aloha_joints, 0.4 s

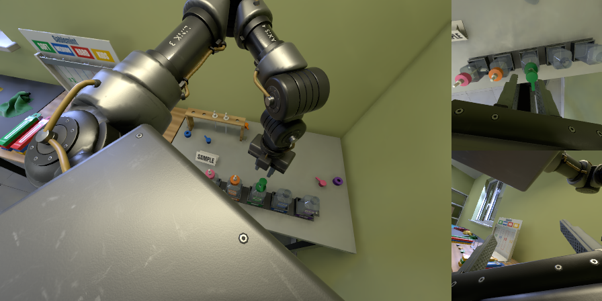R joints -20 3 -49 112 -37 17 -41, 154 171 263, 14 85 50, 78 -41 47, 110. L joints 105 16 -108 135 -71 0 33, 363 126 230, 0 0 -100, 10 -99 0, 32. Torso joints 804. Base. Head 43 56. Camera 101 47 707, 41 38 -83, 68 -73 0
[1.825, 0.280, -1.883, 2.358, -1.231, 0.003, 0.574, 0.29, -0.349, 0.047, -0.857, 1.950, -0.640, 0.305, -0.714, 1.00, 0.804, 0.000, 0.000, 0.000, 0.749, 0.984]

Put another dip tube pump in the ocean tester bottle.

[1.870, 0.560, -1.946, 2.284, -1.248, 0.053, 0.110, 0.29, -0.350, 0.047, -0.857, 1.952, -0.640, 0.303, -0.713, 1.00, 0.803, 0.000, 0.000, 0.000, 0.748, 0.984]
